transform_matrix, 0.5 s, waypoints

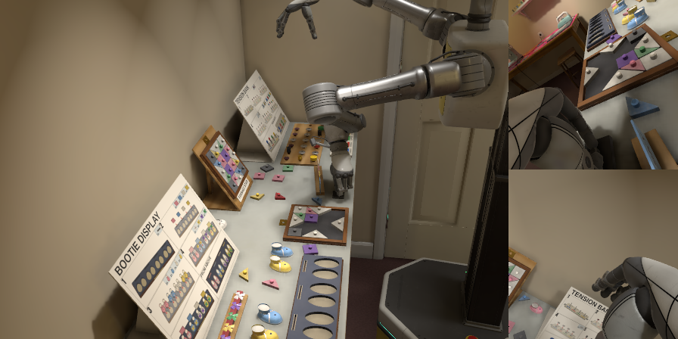R 625 -12 518, 5 0 -100, 100 0 5, 104, tips 9 -10 133, 25 112 135, 7 113 135, -11 113 131. L 432 175 12, -2 5 -100, 42 -90 -6, 0, tips 18 -38 122, 19 -61 123, 7 -47 76, -11 -44 68. Camera 195 1583 880, 32 -82 -47, -94 -33 -6
right matrix: -0.001 0.999 0.053 0.625 1.000 0.001 0.001 -0.012 0.001 0.053 -0.999 0.518; gripper: 0.104; thumb: 0.009 -0.010 0.133; index: 0.025 0.112 0.135; middle: 0.007 0.113 0.135; ring: -0.011 0.113 0.131
left matrix: 0.906 0.423 -0.022 0.432 0.424 -0.904 0.052 0.175 0.002 -0.056 -0.998 0.012; gripper: 0.000; thumb: 0.018 -0.038 0.122; index: 0.019 -0.061 0.123; middle: 0.007 -0.047 0.076; ring: -0.011 -0.044 0.068

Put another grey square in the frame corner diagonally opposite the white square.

right matrix: -0.001 0.999 0.053 0.625 1.000 0.001 0.000 -0.012 0.000 0.053 -0.999 0.518
left matrix: 0.906 0.423 -0.022 0.429 0.424 -0.904 0.050 0.194 0.002 -0.054 -0.999 0.051; thumb: 0.018 -0.041 0.121; index: 0.019 -0.059 0.122; middle: 0.007 -0.048 0.073; ring: -0.011 -0.045 0.064
